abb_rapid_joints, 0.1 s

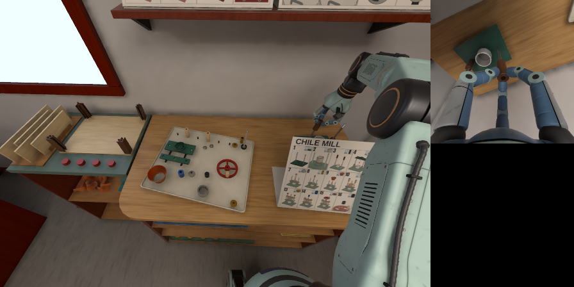R joints 22 44 59 8 68 -62, 613 -216 192, 9 7 -99, 78 61 11, 15, tips 0 -14 146, 13 9 146, -15 9 146. Torso joints 304. Base. Camera 46 214 701, 63 3 -77, 5 -100 0
MoveAbsJ [21.5,44.2,59.1,8.1,68.2,-62.4], vmax, fine, tool0;
g_MoveTo 15.2;
Set_thumb [0.0,-13.7,146.1];
Set_index [13.1,8.7,145.9];
Set_middle [-14.7,9.5,146.2];
Set_torso [304.1];
Set_base [0.0,0.0,0.0];

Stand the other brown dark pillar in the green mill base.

MoveAbsJ [21.4,45.5,61.3,8.2,64.6,-62.8], vmax, fine, tool0;
g_MoveTo 0.1;
Set_thumb [-1.0,-3.0,141.1];
Set_index [-2.2,3.1,138.5];
Set_middle [2.9,-0.3,136.2];
Set_base [0.0,0.1,0.0];
